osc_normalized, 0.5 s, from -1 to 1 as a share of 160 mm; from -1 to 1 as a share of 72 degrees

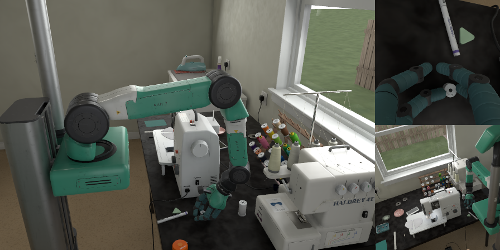R 406 74 16, -48 20 -85, -4 97 25, 5, tips 18 -15 147, 18 6 145, -18 36 147, -18 5 136. Camera 179 -853 795, 17 90 -40, 98 -19 0

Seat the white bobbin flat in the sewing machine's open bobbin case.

[-0.136, 0.069, 0.163, -0.006, 0.002, -0.014, 0.92, 0.000, 0.000, 0.000, 0.000, 0.000, 0.000, 0.000, -0.007, 0.000, 0.000, 0.008, -0.003]
